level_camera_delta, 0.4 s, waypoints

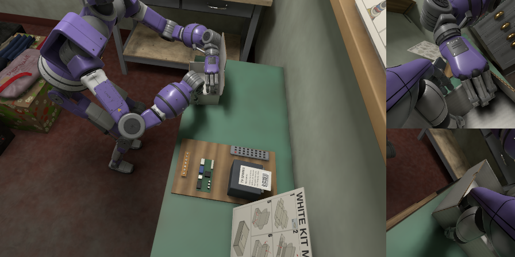R 68 892 793, 30 95 -11, -11 15 98, 6, tips 14 45 123, 21 66 125, 4 65 125, -12 63 121. L 117 836 840, 6 92 -38, 2 38 93, 52, tips 15 -14 124, 21 -80 125, 4 -80 126, -13 -81 121. Base. Camera 1674, 4 81 58, 100 -5 0

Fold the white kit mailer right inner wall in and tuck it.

R500500503500499500501t500499500i500501500m500501500r500500500 L497495502501499499500t500499500i500500500m500500500r500501500 B500500500
